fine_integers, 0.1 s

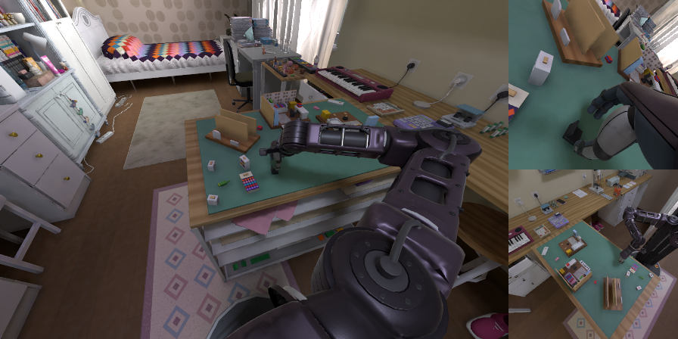R 406 -377 56, 0 0 -100, 86 -51 0, 40, tips 13 13 105, 20 66 105, 5 66 105, -8 34 55, -18 33 50. Base. Head -38 46. Camera 113 -53 468, 55 -43 -72, -62 -79 0
40620,-37663,5614,27302,15493,26,3986,1283,1325,10458,1966,6581,10509,513,6561,10516,-847,3389,5530,-1795,3286,5015,0,0,0,-6648,8037

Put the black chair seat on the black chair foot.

40627,-37637,3797,27099,15378,189,4020,1299,1328,10461,1970,6530,10513,509,6545,10535,-849,3390,5534,-1813,3293,5011,4,-4,0,-6646,8037
